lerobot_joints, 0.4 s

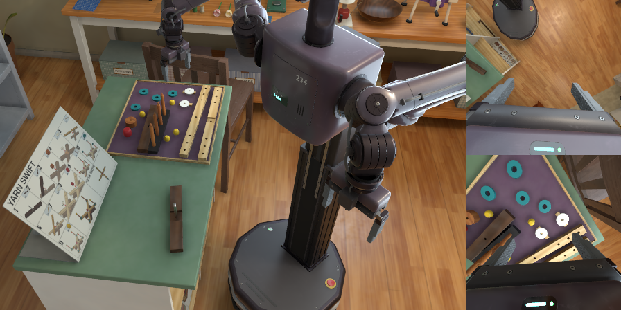R joints 72 131 -108 92 -58 11 -46, 55 -660 976, 1 0 -100, -99 -15 -1, 110. L joints 15 140 3 124 -74 51 126, 330 361 1291, 0 -1 -100, 0 100 -1, 110. Torso joints 853. Base. Camera 903 626 2084, -46 -51 -72, -75 66 1
{"right_j1.pos": 72.4, "right_j2.pos": 130.6, "right_j3.pos": -107.9, "right_j4.pos": 91.8, "right_j5.pos": -58.0, "right_j6.pos": 10.9, "right_j7.pos": -46.0, "right_grip.pos": 100, "left_j1.pos": 15.4, "left_j2.pos": 139.7, "left_j3.pos": 3.3, "left_j4.pos": 124.3, "left_j5.pos": -74.4, "left_j6.pos": 51.2, "left_j7.pos": 126.1, "left_grip.pos": 100, "t1.pos": 852.6, "forward.pos": 0.0, "left.pos": 0.0, "turn_left.pos": 0.0}

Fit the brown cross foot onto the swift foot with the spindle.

{"right_j1.pos": 72.4, "right_j2.pos": 130.2, "right_j3.pos": -107.7, "right_j4.pos": 91.7, "right_j5.pos": -58.2, "right_j6.pos": 10.7, "right_j7.pos": -45.7, "right_grip.pos": 100, "left_j1.pos": 14.5, "left_j2.pos": 139.8, "left_j3.pos": 3.6, "left_j4.pos": 123.8, "left_j5.pos": -74.1, "left_j6.pos": 51.0, "left_j7.pos": 126.2, "left_grip.pos": 100, "t1.pos": 852.6, "forward.pos": -42.2, "left.pos": -43.0, "turn_left.pos": 11.2}
